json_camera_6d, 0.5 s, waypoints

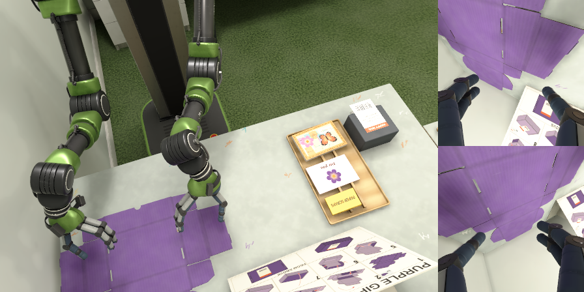R -328 274 843, 53 75 40, 85 -44 -30, 86, tips 0 -52 145, 12 51 146, -12 51 146. L -50 207 871, -10 93 35, 91 -6 41, 106, tips 0 62 146, 12 -61 147, -12 -61 147. Base. Camera 974, -8 -47 -88
{"right": {"position": [-0.328, 0.274, 0.843], "rotation": [0.056, -0.497, 0.866, 0.847, -0.435, -0.305], "gripper": 0.086, "thumb": [0.000, -0.052, 0.145], "index": [0.012, 0.051, 0.146], "middle": [-0.012, 0.051, 0.146]}, "left": {"position": [-0.050, 0.207, 0.871], "rotation": [-0.407, -0.361, 0.839, 0.908, -0.061, 0.414], "gripper": 0.106, "thumb": [0.000, 0.062, 0.146], "index": [0.012, -0.061, 0.147], "middle": [-0.012, -0.061, 0.147]}, "base": [0.000, 0.000, 0.000]}

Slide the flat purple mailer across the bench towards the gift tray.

{"right": {"position": [-0.326, 0.272, 0.842], "rotation": [0.056, -0.496, 0.867, 0.848, -0.435, -0.303], "gripper": 0.086, "thumb": [0.000, -0.052, 0.146], "index": [0.012, 0.051, 0.146], "middle": [-0.012, 0.051, 0.146]}, "left": {"position": [-0.048, 0.206, 0.871], "rotation": [-0.408, -0.361, 0.839, 0.908, -0.060, 0.416], "gripper": 0.106, "thumb": [0.000, 0.062, 0.146], "index": [0.012, -0.061, 0.147], "middle": [-0.012, -0.060, 0.147]}, "base": [0.002, -0.013, 0.006]}
